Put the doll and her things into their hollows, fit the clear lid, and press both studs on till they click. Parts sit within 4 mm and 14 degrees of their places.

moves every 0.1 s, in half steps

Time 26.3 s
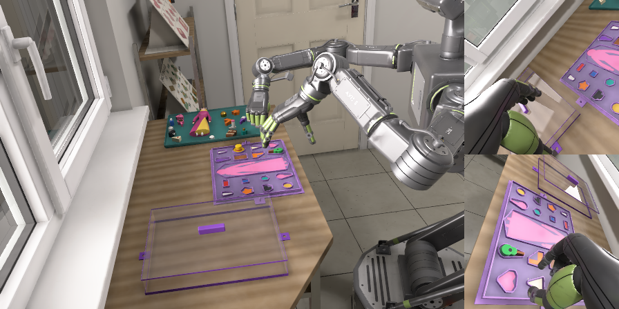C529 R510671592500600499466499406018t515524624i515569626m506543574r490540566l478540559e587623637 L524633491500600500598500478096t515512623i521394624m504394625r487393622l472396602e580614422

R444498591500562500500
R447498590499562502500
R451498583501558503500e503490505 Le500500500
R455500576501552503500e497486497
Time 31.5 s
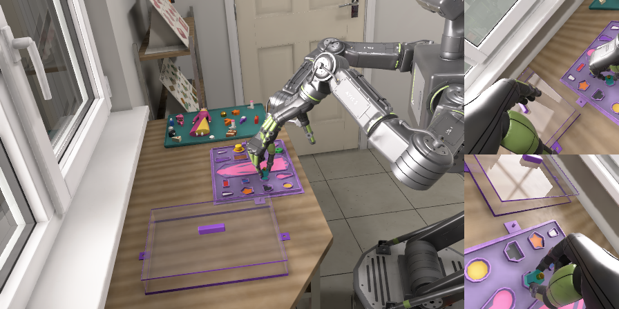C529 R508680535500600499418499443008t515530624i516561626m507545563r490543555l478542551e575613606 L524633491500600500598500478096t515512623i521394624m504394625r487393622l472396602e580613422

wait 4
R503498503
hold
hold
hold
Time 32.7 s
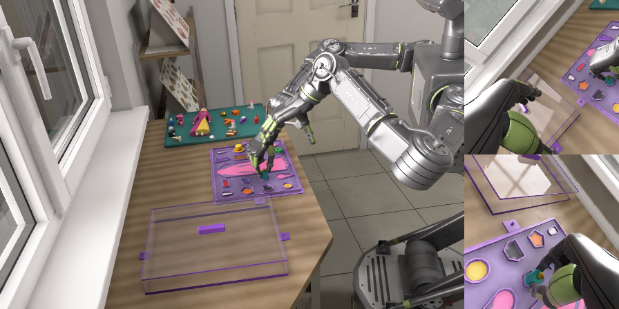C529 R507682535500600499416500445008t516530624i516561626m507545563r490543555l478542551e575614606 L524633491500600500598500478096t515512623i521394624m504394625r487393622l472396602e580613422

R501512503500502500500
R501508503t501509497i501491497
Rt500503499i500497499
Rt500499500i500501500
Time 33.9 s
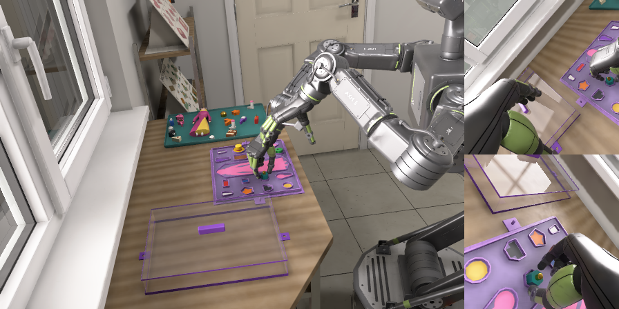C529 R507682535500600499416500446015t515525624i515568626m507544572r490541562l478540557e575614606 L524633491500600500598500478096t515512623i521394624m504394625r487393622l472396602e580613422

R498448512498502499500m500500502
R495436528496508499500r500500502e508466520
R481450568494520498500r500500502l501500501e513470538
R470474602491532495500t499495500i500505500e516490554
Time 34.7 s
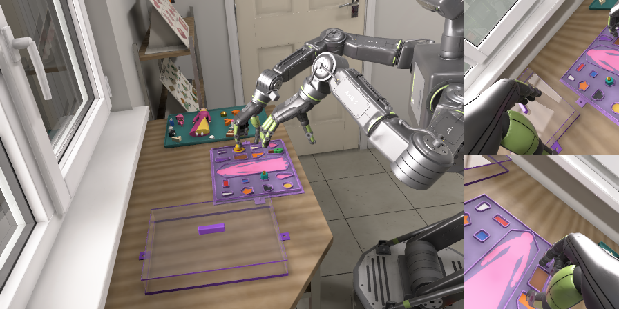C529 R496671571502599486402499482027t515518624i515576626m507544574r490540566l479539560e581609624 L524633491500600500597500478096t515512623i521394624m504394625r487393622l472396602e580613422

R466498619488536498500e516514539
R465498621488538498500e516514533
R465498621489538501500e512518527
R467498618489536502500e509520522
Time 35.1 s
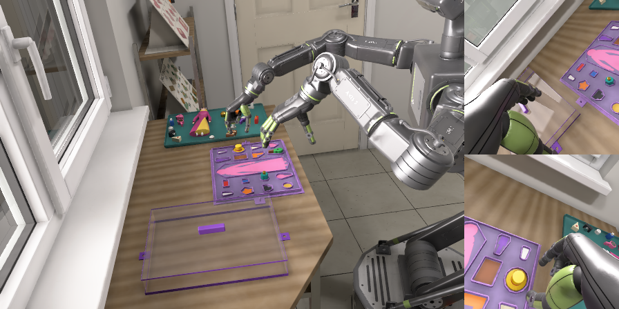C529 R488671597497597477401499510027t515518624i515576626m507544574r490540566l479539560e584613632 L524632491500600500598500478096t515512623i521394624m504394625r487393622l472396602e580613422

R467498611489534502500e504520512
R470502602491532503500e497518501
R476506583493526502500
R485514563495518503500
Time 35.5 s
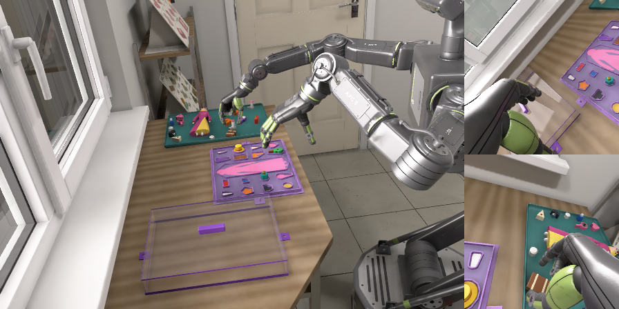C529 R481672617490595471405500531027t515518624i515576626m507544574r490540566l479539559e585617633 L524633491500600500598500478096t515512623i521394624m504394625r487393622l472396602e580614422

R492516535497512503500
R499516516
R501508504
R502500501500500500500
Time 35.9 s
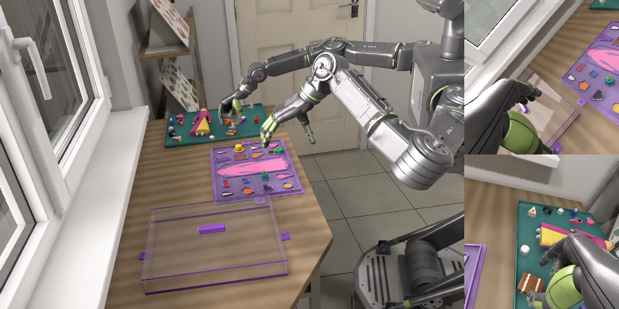C529 R480675620488595470406499535027t515518624i515576626m507544574r490540566l479539560e585620633 L524633491500600500598500478096t515512623i521394624m504394625r487393622l472396602e580613422

hold
hold
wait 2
R502514501
R504530501
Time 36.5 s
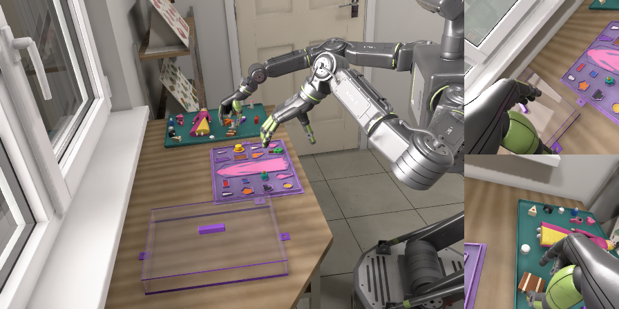C529 R480677620488595470406499535027t515518624i515576626m507544574r490540566l479539559e585621633 L524633491500600500598500478096t515512623i521394624m504394625r487393622l472396602e580613422

R504540501
R504538501t500502500i500497499
R503526499t500507500i501493499r500500499l500500499
R503514499t500506500i500494500r500500501l500501500
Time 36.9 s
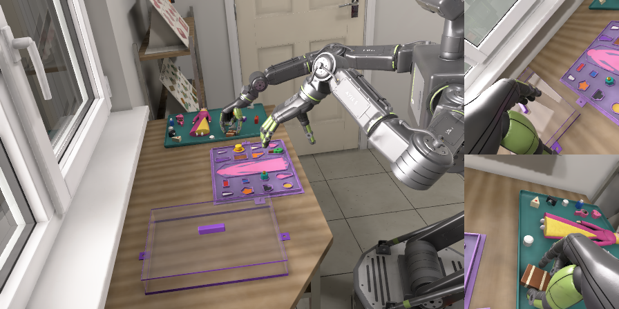C529 R480684620488595470406499535021t515522624i515571625m507544574r490540565l479539559e584625632 L524633491500600500598500478096t515512623i521394624m504394625r487393622l472396602e580613422

R502504501t500505500r500500501l500500501
Rt500504500i500496500l500500501
R504498501t500504500i500494500
Rt500501499i500497499
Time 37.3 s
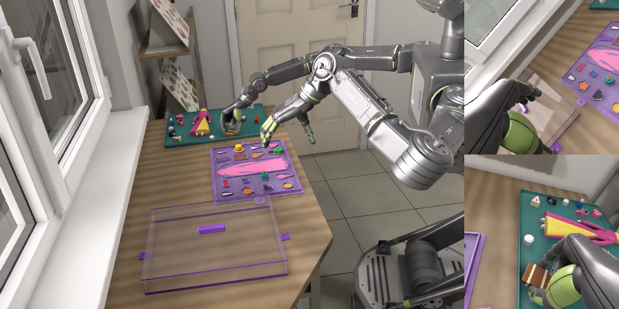C529 R480685620488595470406499535017t515525625i515569626m507544574r490540567l479539560e584626632 L524633491500600500598500478096t515512623i521394624m504394625r487393622l472396602e580613422

Rt500505498i501493498m500500499r500500498l500500498
Rt500510497i501490497m500500497r500500497l501500497
Rt501512498i502490498r500500497
R502496501i501490498m500500497r500500497l501501497
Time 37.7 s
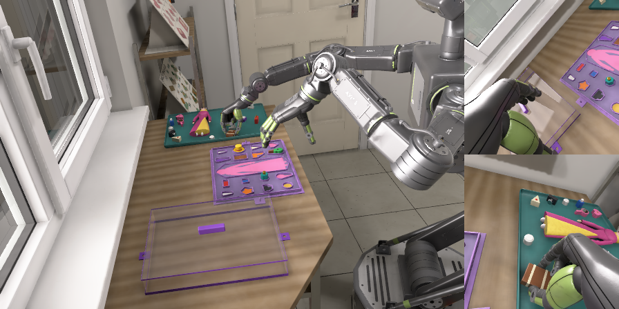C529 R480685620488595470406499535015t515525624i516567625m507544571r490540564l479539557e584626632 L524633491500600500598500478096t515512623i521394624m504394625r487393622l472396602e580613422

R502484501m500500497r500500497
R503468499m500500497r500500497l500500498
R503442497500504500500m500500497r500500497l500500498
R506426489500508500500e503450505
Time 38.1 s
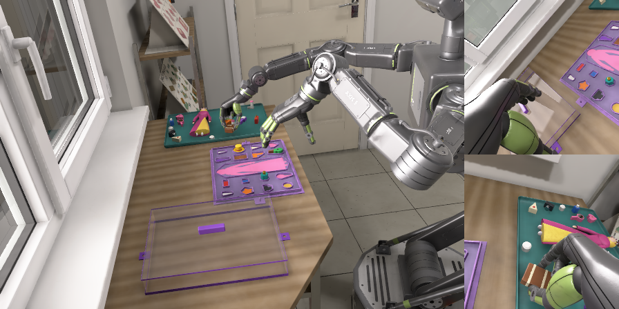C529 R480677620488595471407499537015t515526624i515568625m507544567r490540560l479540554e585622633 L524633491500600500598500478096t515512623i521394624m504394625r487393622l472396602e580613422

R511442468500522500500m500500497r500501497l500501498e503440499
R515468448500536500500e496444486
R516486434498544499500m500500497l500501498e489460471
R518494422498554499500m500501498r499501498e477472450
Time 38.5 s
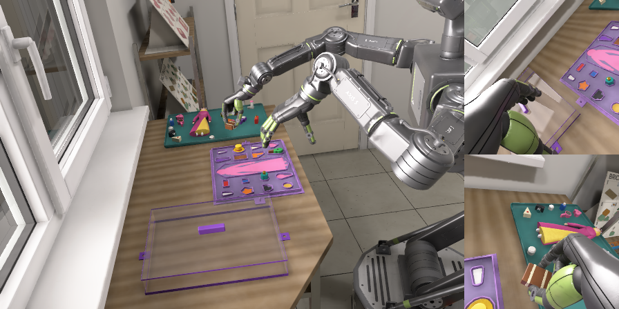C529 R483671608481595474421500561015t515526624i515568625m507544564r490541558l478541552e584610631 L524633491500600500598500478096t515512623i521394624m504394625r487393622l472396602e581613422

R519496412500560500500e470482431
R520496410500562500500e467498417
R520498410500564500500i502489497r500502499l500501499e466510400
R520500410500564500500
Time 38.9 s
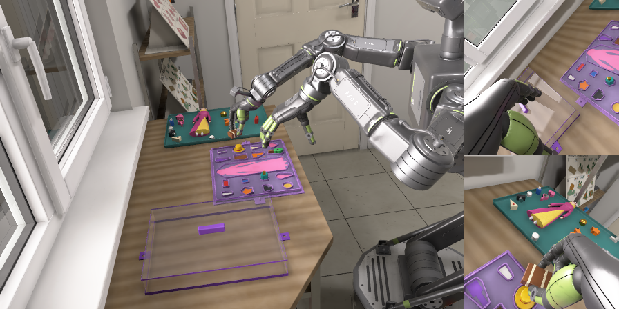C529 R486671589472595486456500590016t515525624i515568625m507545563r490542556l478542551e577609614 L524633491500600500598500478096t515512623i521394624m504394625r487393622l472396602e580613422

R519502412500560500500e476534378
R518510422498552499500e483554382
R516526440498542499500e493562394
R512542470500524500500e500560432 Le500500500
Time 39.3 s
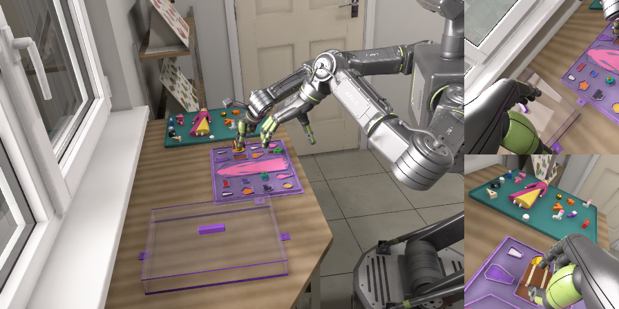C529 R489675573469595496490501599016t515525624i515567625m507545563r490543556l478542551e573618590 L524633491500600500598500478096t515512623i521394624m504394625r487393622l472396602e580613422

R508544490500510500500e501550465
R504532501
R501514503
R501502503
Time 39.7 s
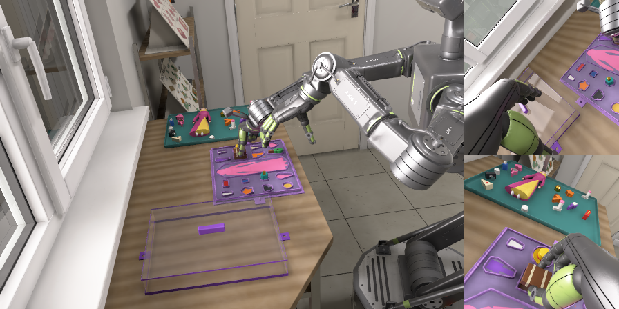C529 R489681573469595497492501600016t515525624i515567625m507545563r490543556l478542551e573625585 L524633491500600500597500478096t515512623i521394624m504394625r487393622l472396602e580613422

hold
hold
hold
R504500501
R504504501
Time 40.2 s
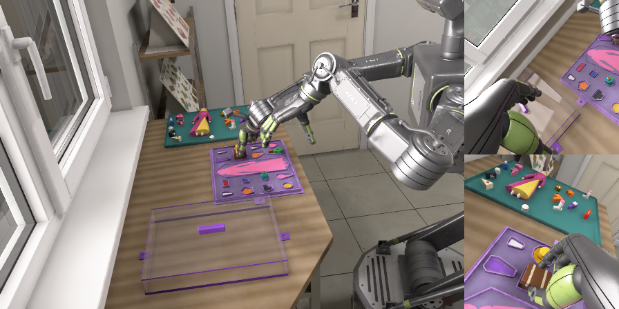C529 R489682573469595497492501600016t515525624i515567625m507545563r490543556l478542551e573625585 L524633491500600500598500478096t515512623i521394624m504394625r487393622l472396602e580613422

R504508501e501518496
R504510501
R505512504
R504508501t501508498i501492498
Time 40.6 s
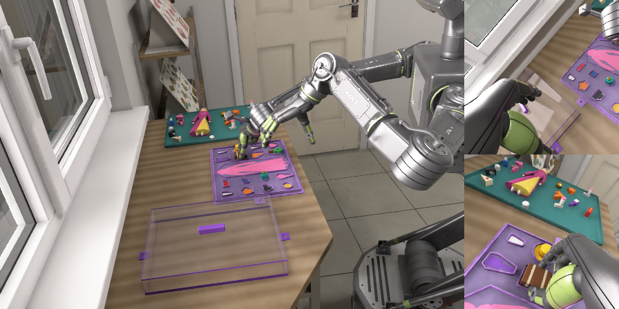C529 R489684573469595497492501600016t515525624i515567625m507545563r490543556l478542551e574628585 L524633491500600500598500478096t515512623i521394624m504394625r487393622l472396602e580613422

R504502501t500503500i500497500
Rt500499500i500501500
Rt500497500i500503500
Rt500495500i500505500
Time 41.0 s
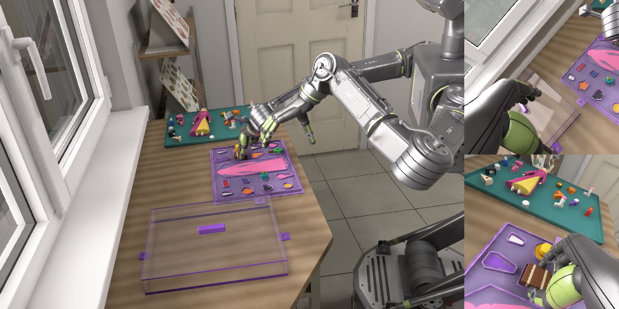C529 R489685573469595497492501600020t515523624i515570625m507545563r490543556l478542551e574628585 L524633491500600500598500478096t515512623i521394624m504394625r487393622l472396602e580613422

hold
R502498501m500499504r500499502l500499501
Rm500500506r500498506l501497503
R504496501i500501500m500500506r500499505l500498504
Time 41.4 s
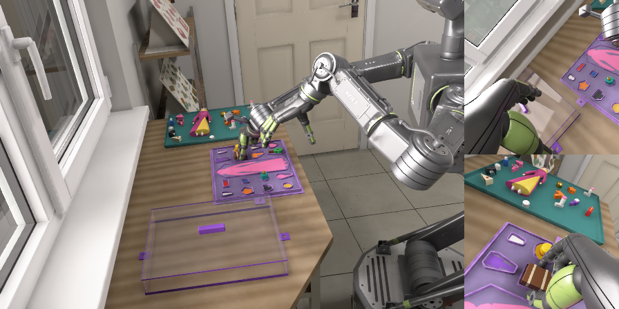C529 R489685573469595497492501600024t515519625i515573626m507544568r490541559l478540553e574629585 L524633491500600500598500478096t515512623i521394624m504394625r487393622l472396602e580613422

R504486501m499500506r500499503l501498504
R503474503m499499505r500500502l501499505e497500501
R503456503r500500502l501500504e498492506
R506440502m500500502r500500502
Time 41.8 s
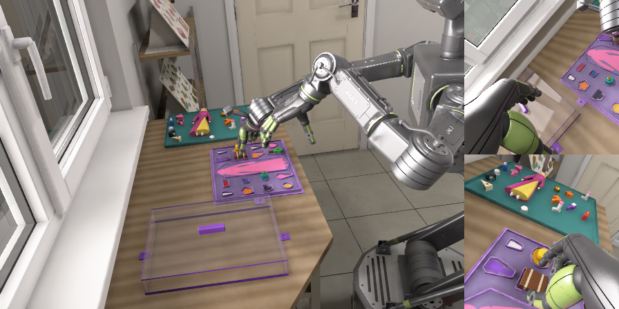C529 R489676573469595497492501600025t515519625i515574626m506543574r490541563l479539558e573625588 L524633491500600500597500478096t515512623i521394624m504394625r487393622l472396602e580613422

R514422503r500500502l500500502
R528420503r500500502
R551444506r500500502
R573472510e505478578
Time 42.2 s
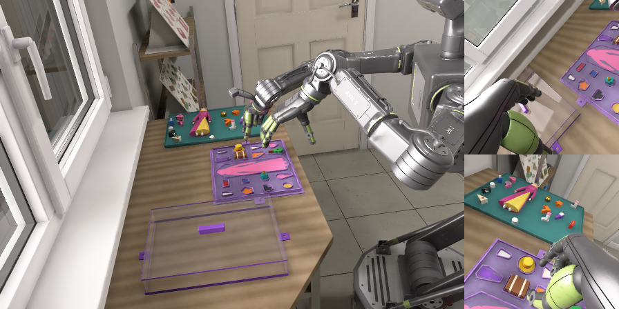C529 R497664574469595497492501600025t515519625i515574626m506544574r490541565l479539560e573620597 L524633491500600500598500478096t515512623i521394624m504394625r487393622l472396602e580613422

R578490514r500499501e507482572
R570498511
R552500507
R537500504
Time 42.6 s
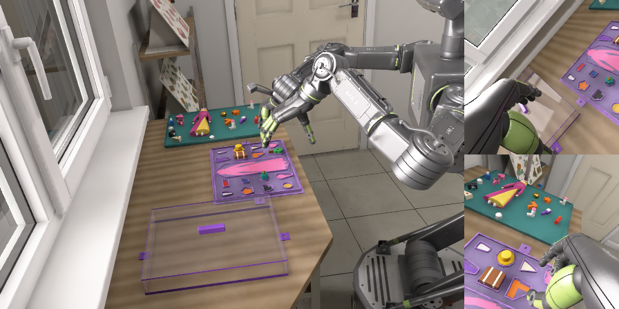C529 R510663575468595497492501600025t515519625i515574626m506544574r490540566l479539560e575618610 L524633491500600500597500478096t515512623i521394624m504394625r487393622l472396602e580613422

R522500503
hold
hold
hold
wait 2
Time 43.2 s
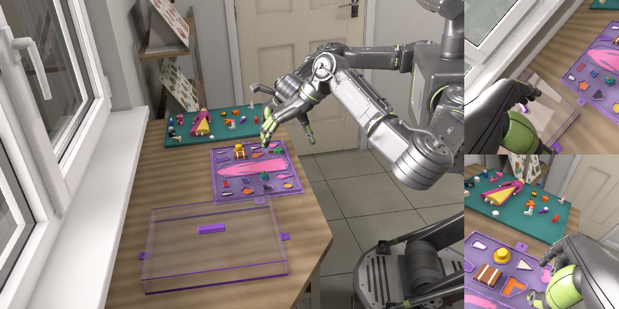C529 R512664576469595497492501600025t515519625i515574626m506544574r490540566l479539560e576618612 L524633491500600500598500478096t515512623i521394624m504394625r487393622l472396602e580613422

B500499501
B501495507
B502490516
B502483525
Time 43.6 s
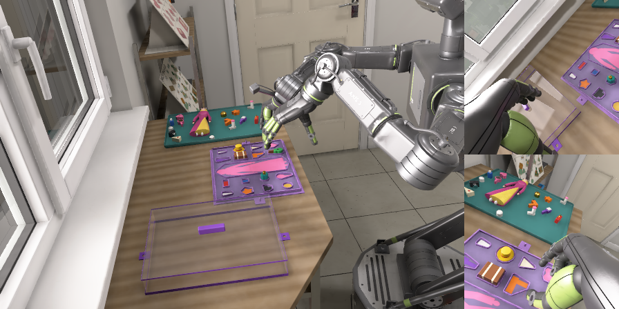C529 R511664574469595496489501599025t515519625i515574626m506544574r490540566l479539560e574618612 L526633489500600500598500481096t515512623i521394624m504394625r487393622l472396602e583613423

B503477534
B505471543
B506466550
B507461557
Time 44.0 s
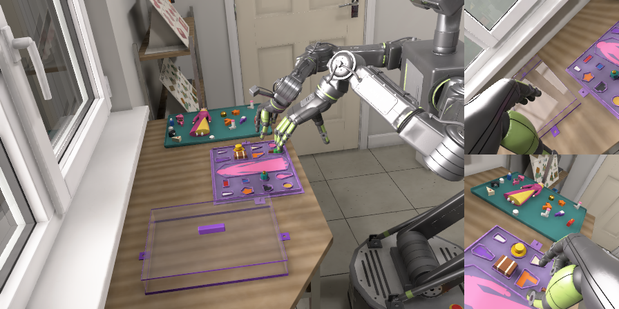C529 R507664568470595492475501597025t515519625i515574626m506544574r490540566l479539560e566618615 L534633487500600500600500494096t515512623i521394624m504394625r487393622l472396602e598613428

B508457564
B509454569
B509451573
B510449576
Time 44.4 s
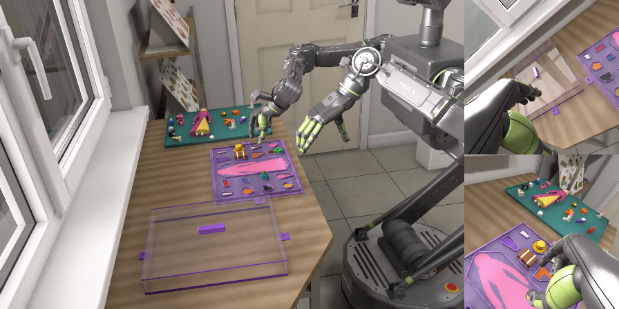C529 R504664558472595485455501589025t515519625i515574626m506544574r490540566l479539560e551618616 L547633484500600500599500516096t515512623i521394624m504394625r487393622l472396602e621613439

B511446580
B511446580
B511446581
B511446581
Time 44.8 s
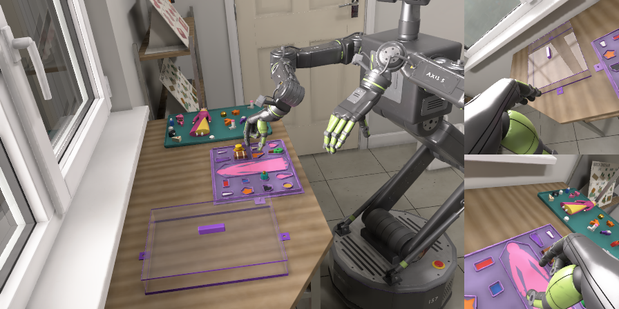C529 R502664546477595479435501576025t515519625i515574626m506544574r490540566l479539560e534618613 L562633484500600500592500539096t515512623i521394624m504394625r487393622l472396602e645613459

B510447579
B510449575
B509452572
B509455567
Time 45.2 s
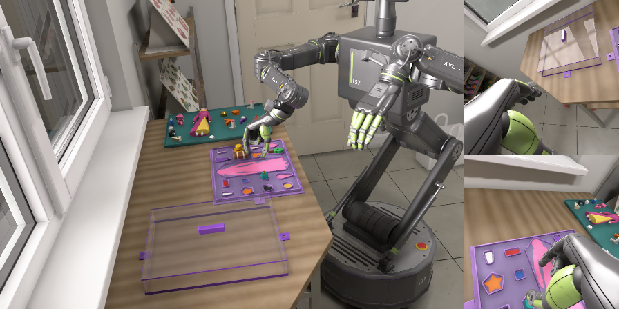C529 R503664534482595474419501559025t515519625i515574626m506544574r490540566l479539560e519618607 L575633488500600500581500559096t515512623i521394624m504394625r487393622l472396602e662613483

B508459562
B507463555
R501498503 B505468547
B504474539
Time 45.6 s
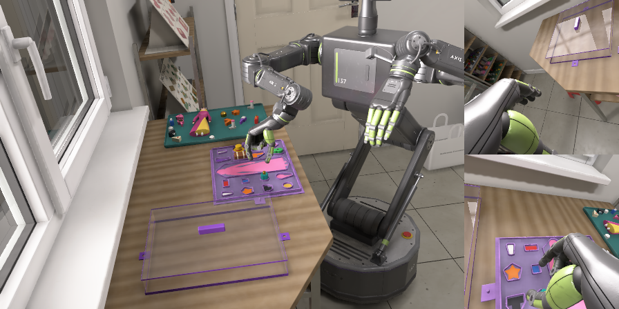C529 R505664527486595472411501546025t515519625i515574626m506544574r490540566l479539560e509618600 L584633492500600500570500571096t515512623i521394624m504394625r487393622l472396602e671613502

B503480530
B502486522
B501492512
hold
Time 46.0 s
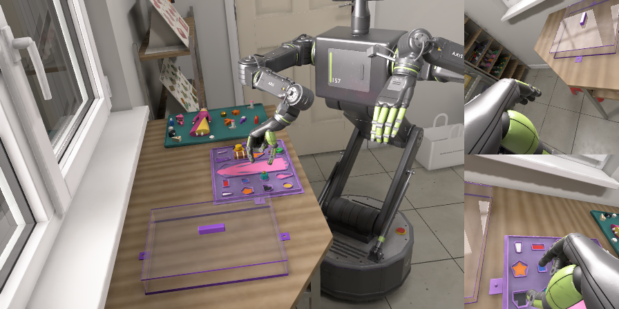C529 R507664524488595471409501541025t515519625i515574626m506544574r490540566l479539560e506618597 L587633494500600500566500575096t515512623i521394624m504394625r487393622l472396602e674613510

hold
R496498513500496500500t500501500i500499500 B500500500
R485500531503492499500
R469500553503486499500e454494548
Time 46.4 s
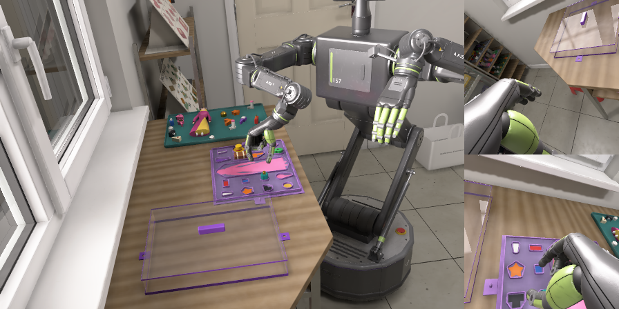C529 R505664528489595472407501537024t515520625i515574626m506544574r490540566l479539560e503618600 L587633494500600500566500575096t515512623i521394624m504394625r487393622l472396602e674613510

R461502571503480499500t500501500e442472571
R454502592505472497500e431472599
R452504606508468496500e431488616
R451504614507466498500e440496629
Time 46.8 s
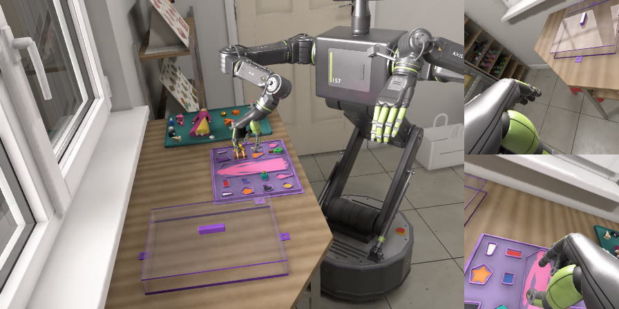C529 R495665548496596474401501516023t515521625i515574626m506544574r490540566l479539560e489614621 L587632494500600500566500575096t515512623i521394624m504394625r487393622l472396602e674613510

R452504617509466499500e451500638
R457504616509466499500e463504646
R461504616506468500500e479512649
R463506616508468501500e494520654
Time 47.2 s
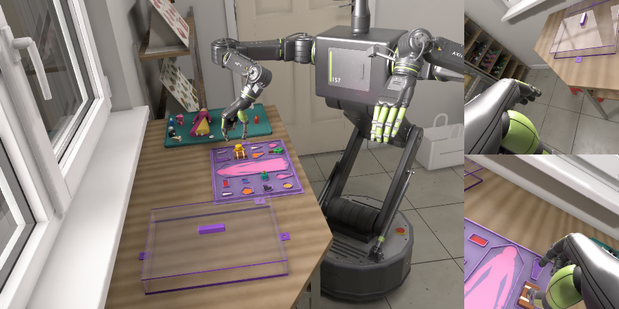C529 R486667574502598479400500491023t515521625i515574626m506544574r490540566l479539560e481615653 L587633494500600500566500575096t515512623i521394624m504394625r487393622l472396602e674613511

R464506619508468501500e513518663
R466504619508466503500e532516663
R472504621508466503500
R474504620508468503500
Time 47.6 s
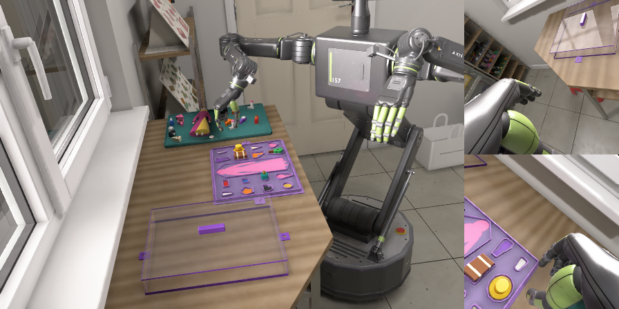C529 R480668600505599485406500466023t515521625i515574626m506544574r490540566l479539560e488619688 L587632494500600500566500575096t515512623i521394624m504394625r487393622l472396602e674613510

R476506621508468503500
R478504621508466503500
R480504622508466503500
R483504621507466504500e615526596
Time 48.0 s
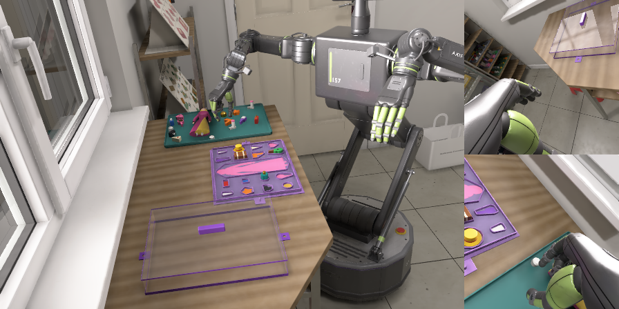C529 R475669626505599491417500444023t515521625i515574626m506544574r490540566l479539560e509624716 L587632494500600500566500575096t515512623i521394624m504394625r487393622l472396602e674613510

R484504621507466504500e615522579
R489506621507466504500e612520563
R491506620506466506500e601518545
R491506613504468506500e587518531
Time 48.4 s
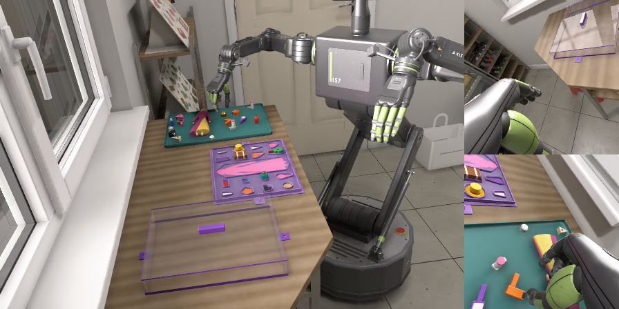C529 R473671652502600496434498425023t515521625i515574626m506544574r490540566l479539560e533629730 L587632494500600500566500575096t515512623i521394624m504394625r487393622l472396602e674613510

R493506603504470506500e564514517
R495512583505474504500e545510511
R499518561503482503500e528512503
R499520534504490501500
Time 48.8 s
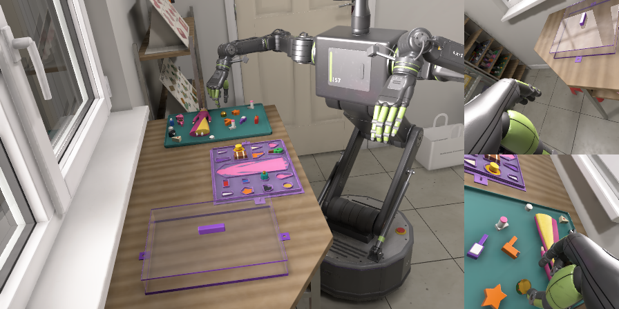C529 R472674669500600498446498416023t515521625i515574626m506544574r490540566l479539560e545632732 L587632495500600500566500575096t515512623i521394624m504394625r487393622l472396602e674613510

R499516515502494501500
R499508502
hold
R499500497
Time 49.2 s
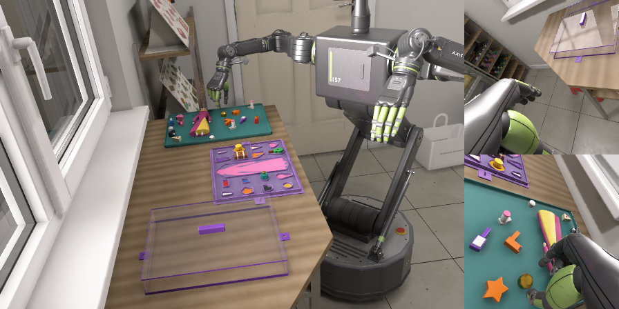C529 R472675670500600498448498415023t515521625i515574626m506544574r490540566l479539560e546633732 L587632494500600500566500575096t515512623i521394624m504394625r487393622l472396602e674613510

hold
R500502500
R501514498
R501530498
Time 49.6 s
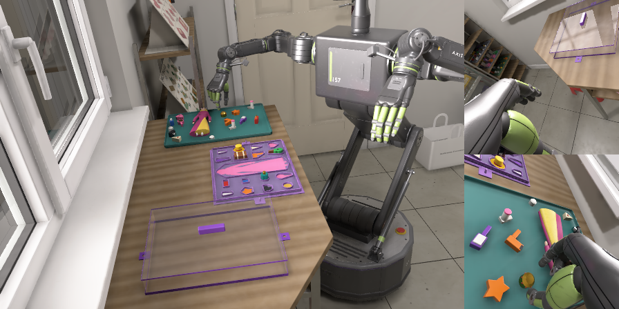C529 R472678670500600499448499415023t515521625i515574626m506544574r490540566l479539560e546633732 L587632494500600500566500575096t515512623i521394624m504394625r487393622l472396602e674613510

R501538498
R501538498i500499500
R499528497t500505499i500495499m500500499l500500499
R499516497t500505500i500495500m500500501l501500500
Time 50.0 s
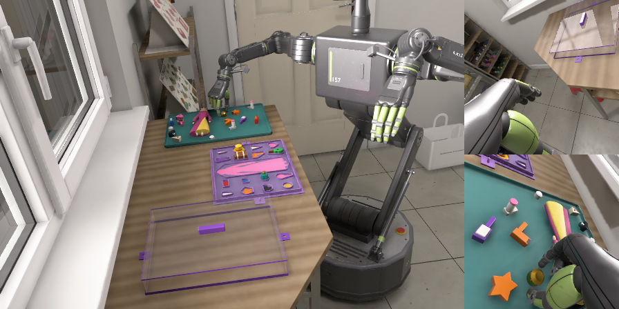C529 R472685670500600499448499415019t515523624i515571625m506544574r490540566l479539559e546634732 L587632494500600500566500575096t515512623i521394624m504394625r487393622l472396602e674613510

Rt500505500i500495500
Rt500503500i500496500m500500501
Rt500504500i500495500
Rt500504500i500495500
